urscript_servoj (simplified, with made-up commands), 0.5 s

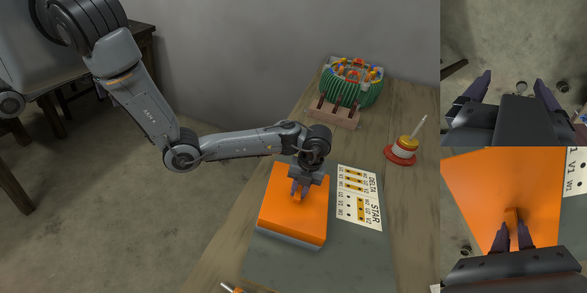R joints 12 17 39 79 31 -101 89, 363 -630 1023, 0 0 -100, 32 -95 0, 20. L joints -23 -1 3 126 1 -102 -4, 293 260 1024, 0 0 -100, 0 -100 0, 94. Torso joints 667. Base. Camera -219 -743 1665, 61 44 -66, 62 -78 4
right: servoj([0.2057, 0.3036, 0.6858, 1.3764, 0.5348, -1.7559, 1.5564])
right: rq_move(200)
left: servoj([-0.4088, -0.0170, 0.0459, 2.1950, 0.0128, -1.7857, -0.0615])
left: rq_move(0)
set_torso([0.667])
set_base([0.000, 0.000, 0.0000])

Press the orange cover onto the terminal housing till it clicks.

right: servoj([0.2052, 0.3038, 0.6854, 1.3810, 0.5351, -1.7604, 1.5563])
right: rq_move(135)
left: servoj([-0.4098, -0.0170, 0.0460, 2.1935, 0.0128, -1.7836, -0.0615])
set_base([0.000, 0.000, 0.0001])
